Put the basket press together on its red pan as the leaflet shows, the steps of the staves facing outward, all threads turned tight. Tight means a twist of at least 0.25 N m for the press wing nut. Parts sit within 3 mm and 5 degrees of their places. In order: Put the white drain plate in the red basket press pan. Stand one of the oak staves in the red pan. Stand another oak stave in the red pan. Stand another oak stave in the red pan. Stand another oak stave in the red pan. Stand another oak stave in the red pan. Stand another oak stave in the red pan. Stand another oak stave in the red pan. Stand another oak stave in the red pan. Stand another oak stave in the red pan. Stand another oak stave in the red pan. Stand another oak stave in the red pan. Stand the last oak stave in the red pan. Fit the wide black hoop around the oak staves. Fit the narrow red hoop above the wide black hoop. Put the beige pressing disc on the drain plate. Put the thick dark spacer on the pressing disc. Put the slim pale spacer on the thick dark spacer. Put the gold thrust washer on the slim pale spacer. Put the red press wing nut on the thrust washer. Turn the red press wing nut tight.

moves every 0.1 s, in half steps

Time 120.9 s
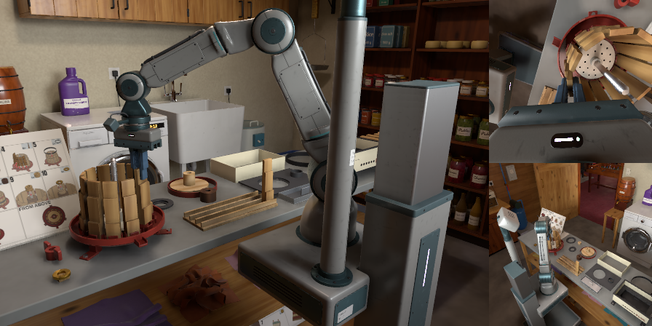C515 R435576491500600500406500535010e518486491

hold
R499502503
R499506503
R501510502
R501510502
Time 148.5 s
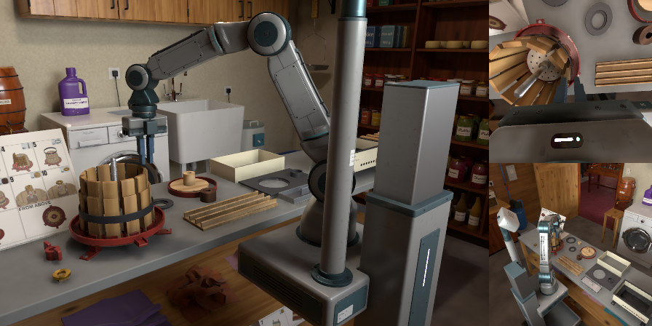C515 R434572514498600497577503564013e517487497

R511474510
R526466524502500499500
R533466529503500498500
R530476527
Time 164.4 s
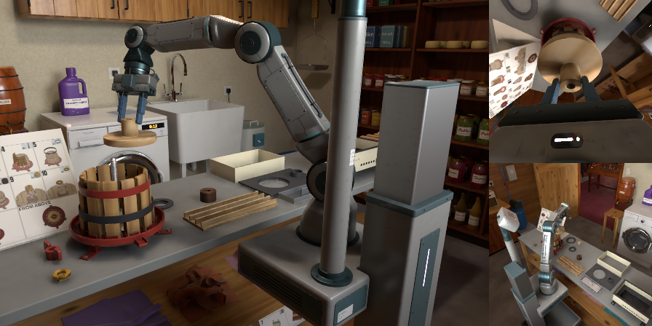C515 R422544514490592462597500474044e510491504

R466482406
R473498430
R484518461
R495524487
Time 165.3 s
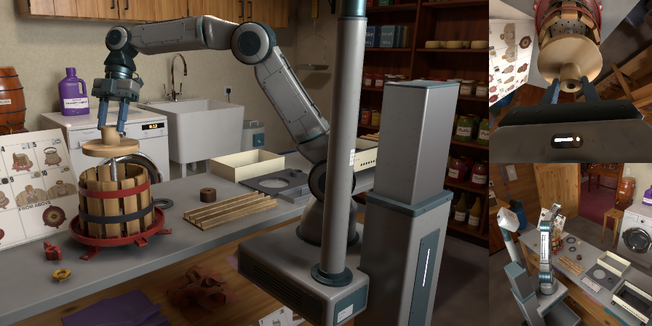C515 R416546498490592462597500474044e508492499

hold
R501510502
R502520503e499502494
R501526502
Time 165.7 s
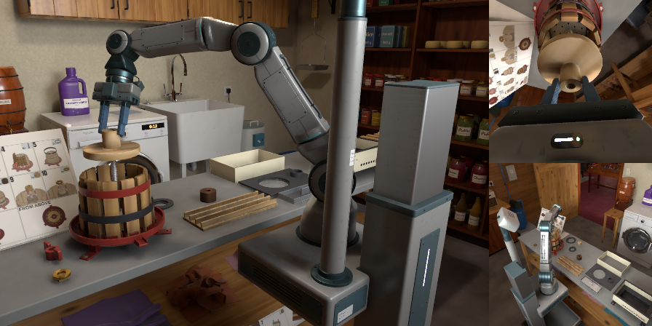C515 R416549499490592462597500474044e508492499

R500528500
R500528500
R501528502
R502538499
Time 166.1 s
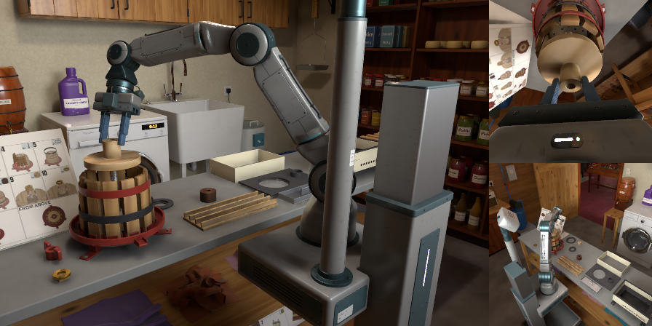C515 R416556498490592462597500474044e507492499

R502554499
R500566500
R501572502
R501574502
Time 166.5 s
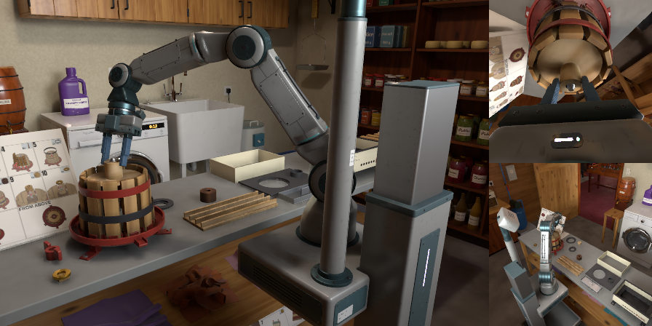C515 R416569498490592462597500474044e505494499

R500572500
R500570500
R501562502
R503544501
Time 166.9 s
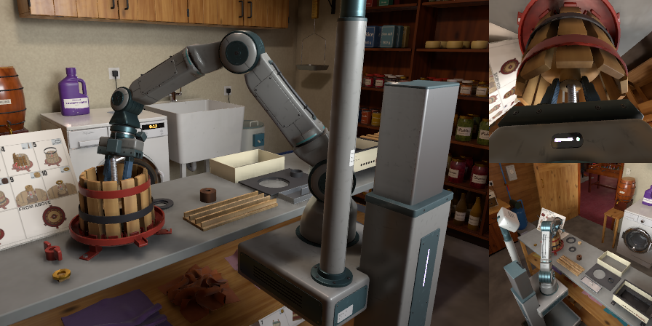C515 R416586498490592462597500474044e501497500

R502526499
R500510500
hold
hold
hold
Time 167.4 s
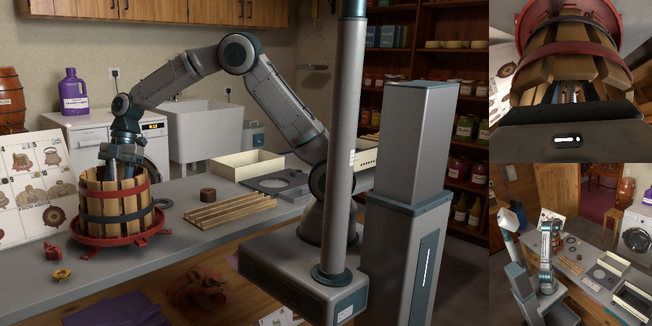C515 R416589498490592462597500474044e500498501

R500498500500502500540
hold
hold
hold
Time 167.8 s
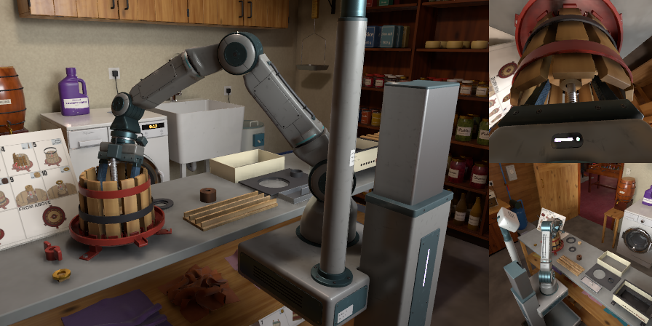C515 R416588498489592462596500473084e500498500

R502494503
R503484505
R503466510
R505442516
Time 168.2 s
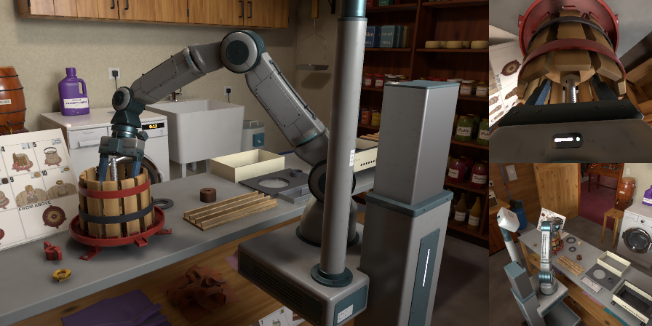C515 R416585499489592462596500473084e501497501

R506418518
R504400511
R515406521502498499500
R538432545508498498500
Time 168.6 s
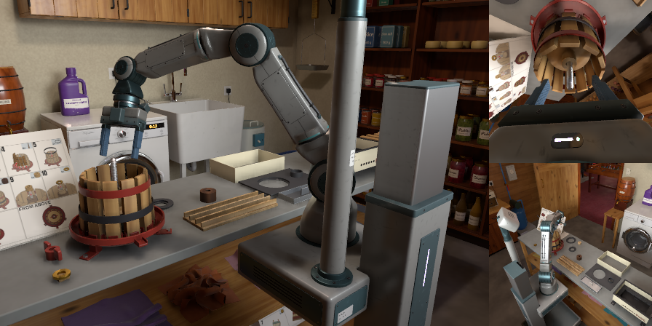C515 R419564505490592463597500474084e507493501

R558472566511500496500
R567510579513500495500
R570536584514500496500
R574542586514500496500
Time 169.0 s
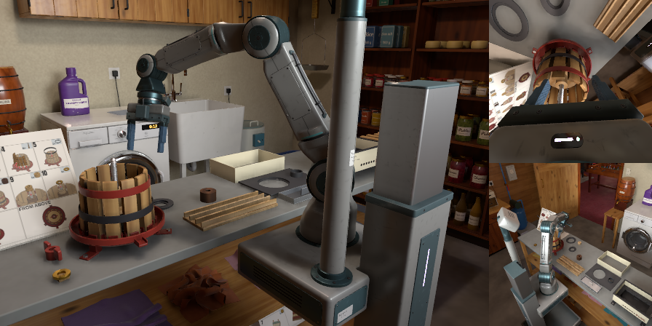C515 R432565520492596472596500474084e515488502

R576538585516500495500
R574538586516500495500
R573540585516500495500
R571540586516500495500
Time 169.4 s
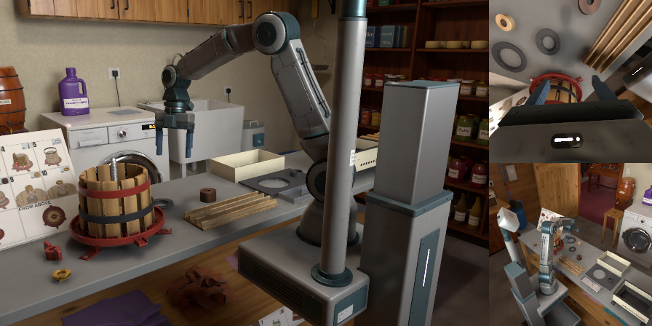C515 R450575541495599484596501474084e521486505

R571540586516500495500
R573540585518500494500
R570550579518500494500
R561566571516500495500
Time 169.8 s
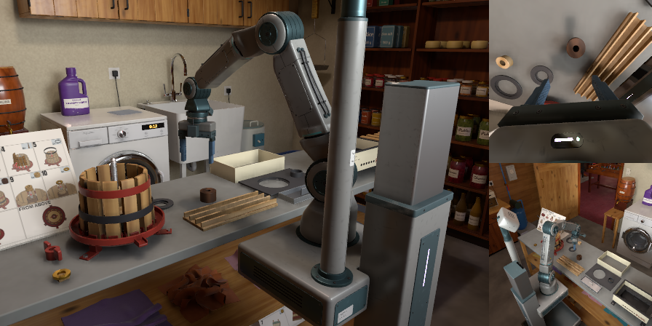C515 R464584557498600495597501474084e523485508

R547580556510500497500e474514520
R530586536
R516578519
R507560508
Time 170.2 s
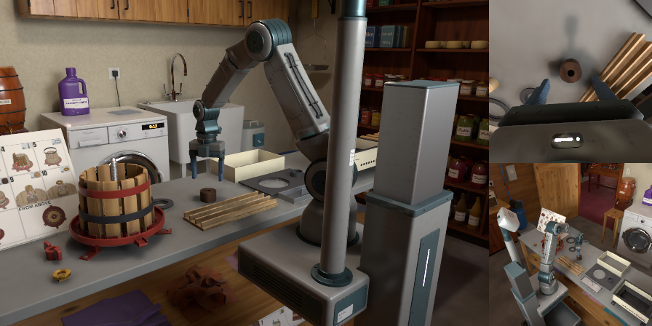C515 R471603566500600499597500474084e517490513

R503536501
R500514500
R500504500
hold
hold
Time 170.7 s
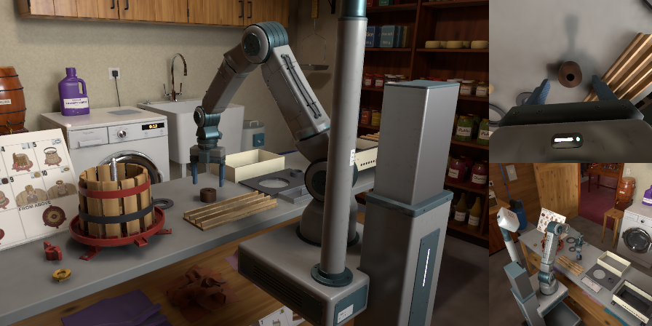C515 R471607566499600499596500474084e515491515

hold
R500506500
R500518500
R500532500
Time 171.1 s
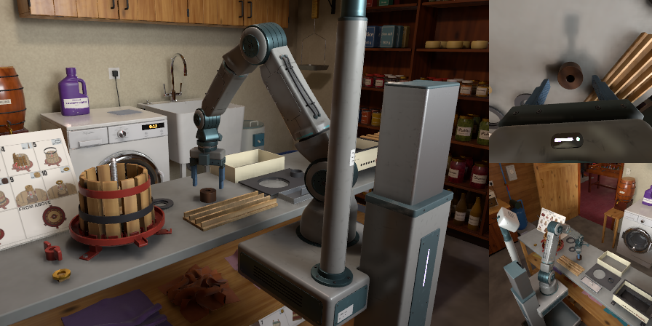C515 R471609566499600499596500474084e514492516

R500542500
R500542500
R500534500
R500518500
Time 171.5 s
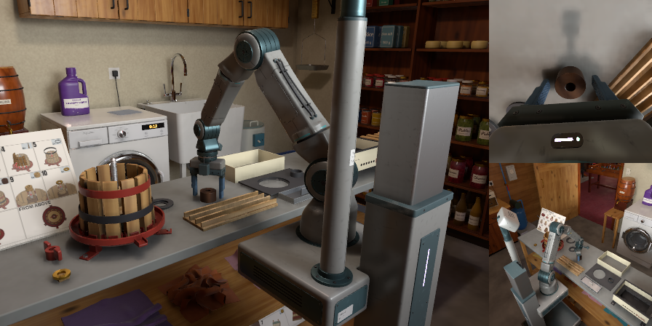C515 R471618566500600499596500474084e510495519

R500506500
hold
hold
hold
R500500500502500499460
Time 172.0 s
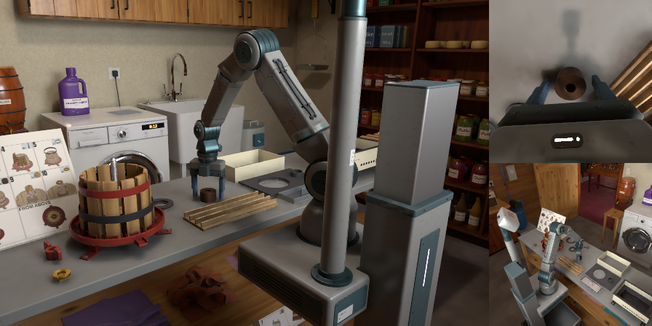C515 R471618566499600499596500474084e510496519

R500500500502500499460
R500500500500500500460
R501500502498502501490
R500494500500502500490
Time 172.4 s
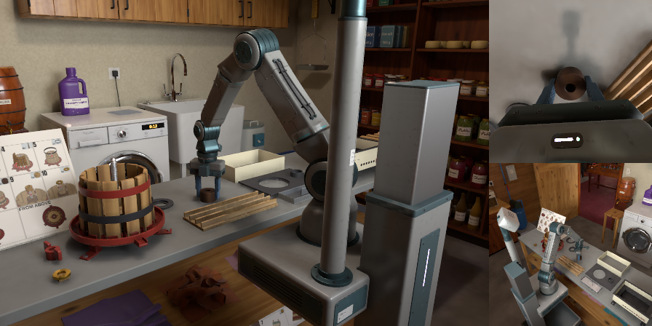C515 R471618566499600499596500473055e510496519

R500482500500500500490
R499458498
R499432498
R492410491
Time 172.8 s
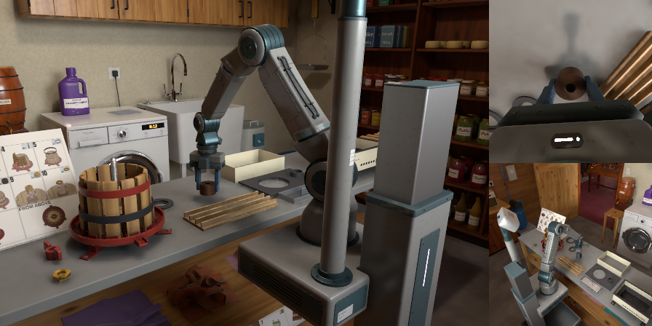C515 R471609566499600500596501473055e514492516

R483396480
R473392467
R463398452
R451410441
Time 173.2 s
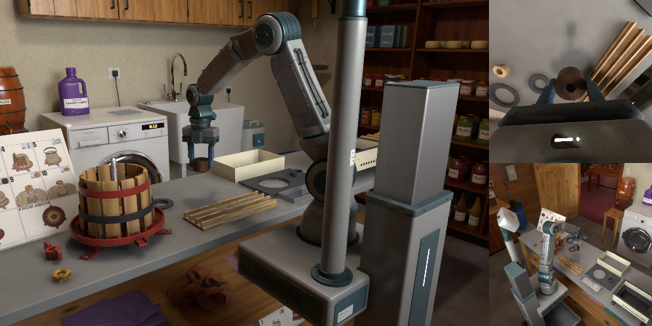C515 R465586559499600500596501473055e522485507

R442424430
R435438422
R430450416
R428458413
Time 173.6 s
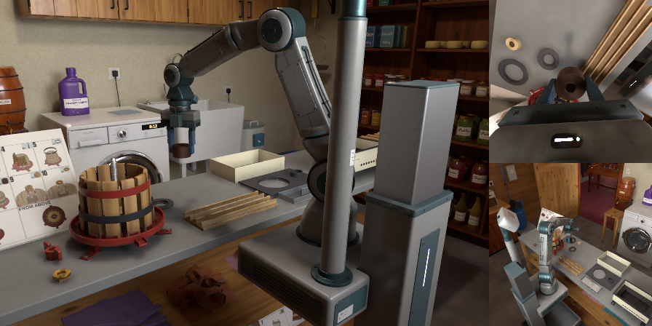C515 R454573544500600500596500473055e523484500

R427460411
R427462411
R428462413
R428462413
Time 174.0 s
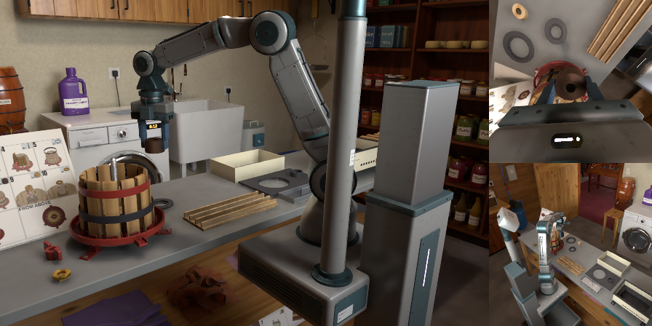C515 R438564525500600499596500473055e517486495

R428462413
R429464414
R433466419
R448484436
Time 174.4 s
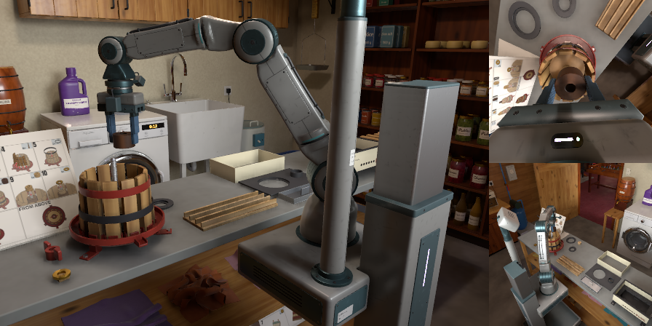C515 R420555504500600499596500473055e507491490

R469512463
R486524485
R495516496
hold
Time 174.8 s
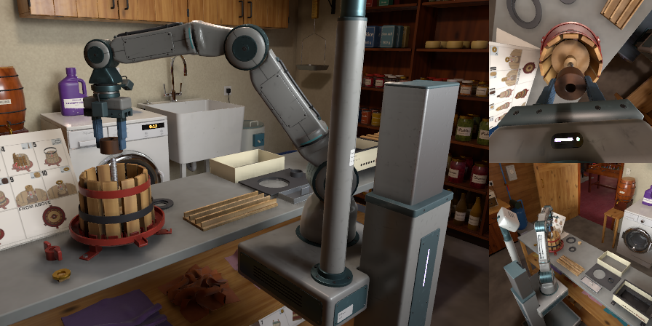C515 R416558498500600499596500473055e503494489

hold
hold
hold
R503510501
R503520501498500501500
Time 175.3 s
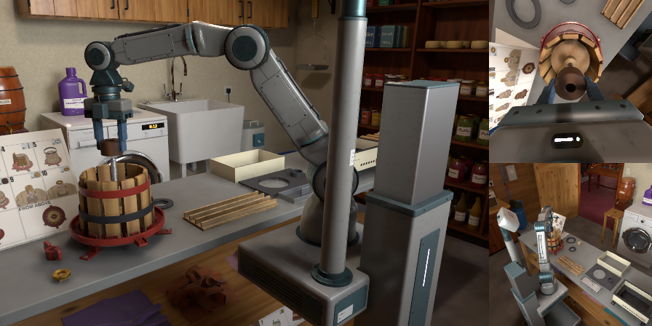C515 R416560498500600499596500473055e504494489

R500524500
R501524502
R500526500
R502532499
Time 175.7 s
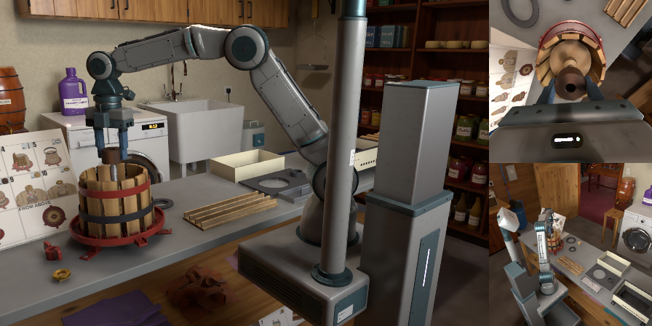C515 R416565498499600498596500473055e503494489

R500546500
R500558500
R500564500
R500558500
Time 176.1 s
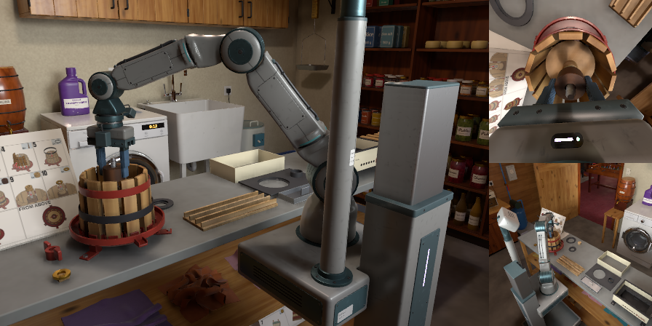C515 R416577498500600498596500473055e501496489

R500542500
R503526501
R503512501
R500502500
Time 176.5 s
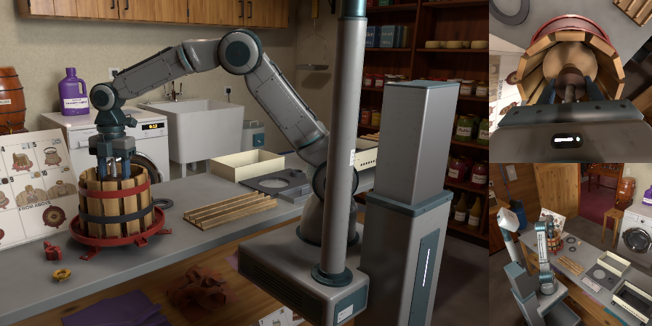C515 R416583498499600498596500473055e500497489

hold
hold
R500500500500500500515
hold
hold
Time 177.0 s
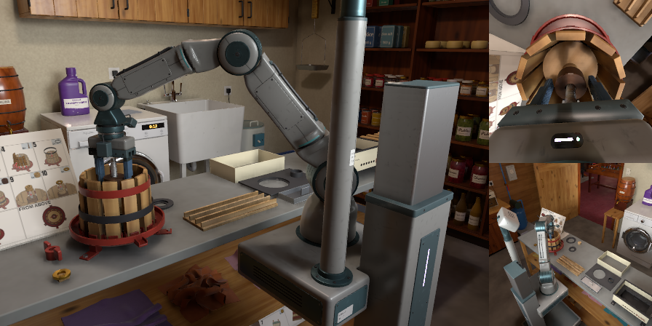C515 R416583498499600498596500473070e499497489

hold
R500496500
R500488500
R501474502
R502450503
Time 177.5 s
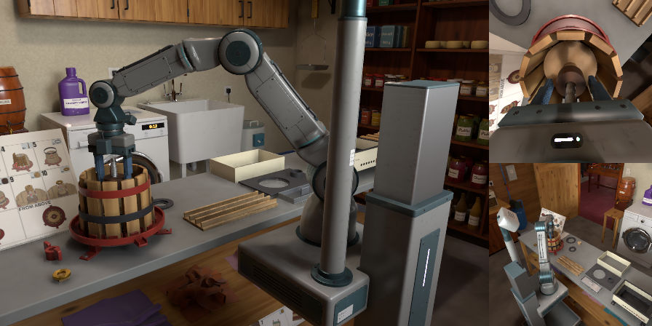C515 R416581498499600498596500473070e500496489

R500432512
R500426539
R501432572
R501462597
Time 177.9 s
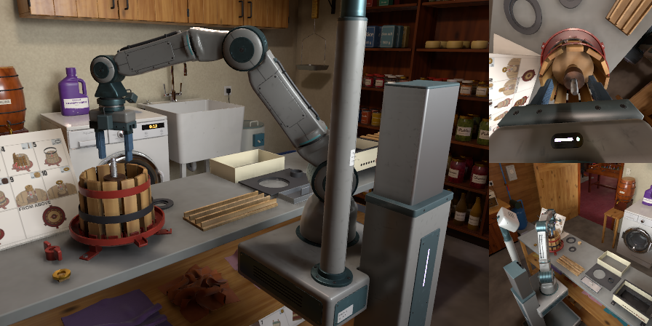C515 R416565507499600498596500473070e502495492

R501494608
R501514616
R502518617502500499500
R501518616
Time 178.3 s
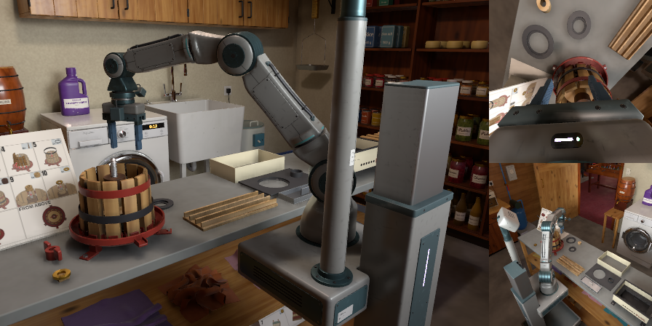C515 R416566532500600498596500473070e499499502

R500522614
R499530612
R496542607
R492558597
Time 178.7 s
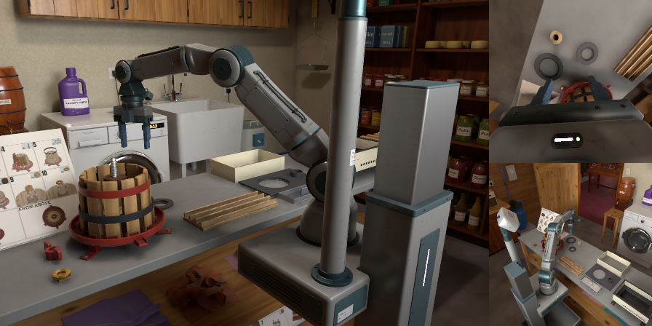C515 R416573556500600499596500473070e493507515

R492572588
R490588573
R489598555
R486598536
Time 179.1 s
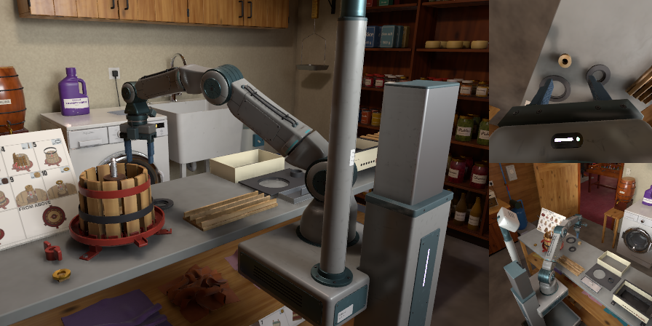C515 R413592572500600499596500473070e487520525

R486588524
R489570513
R494550506
R497524502
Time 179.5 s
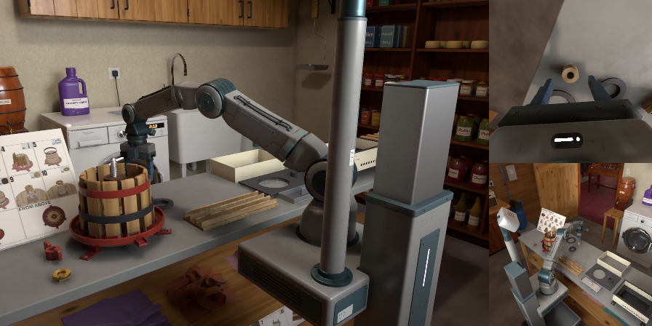C515 R411606576500600499596500473070e483529529

R500508500
R500500500
hold
hold
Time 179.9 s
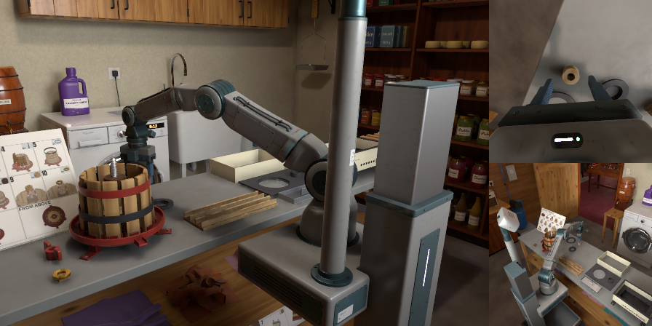C515 R411609576499600499596500473070e482529529

R500508500
R499516498
R501532497
R502542499
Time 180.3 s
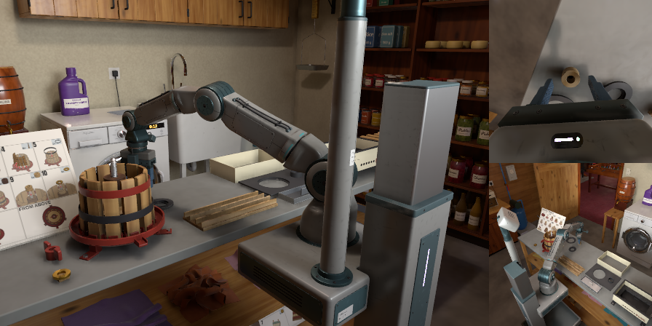C515 R411614576499600499596500473070e482531529

R500540500
R500530500
R500516500
hold
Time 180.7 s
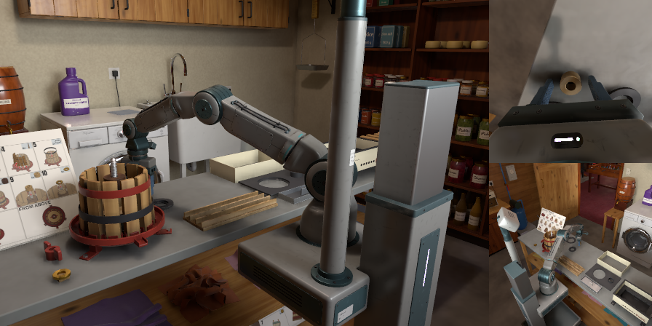C515 R411619576499600499596500473070e481533529

hold
hold
R500500500502498499460
R500500500502498499460
R500500500500500500460
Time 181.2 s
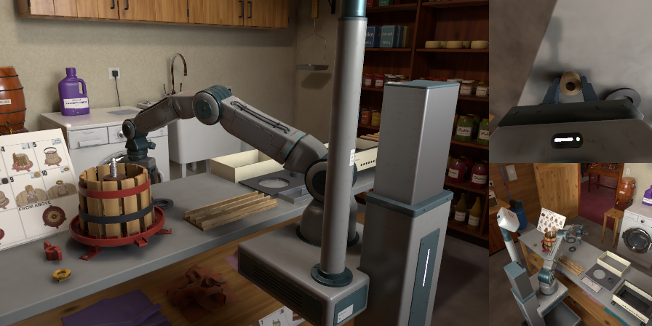C515 R411619576500600500597500474039e481533529

R500500500500500500490
R500494500500500500490
R502484499500500500490
R503464498
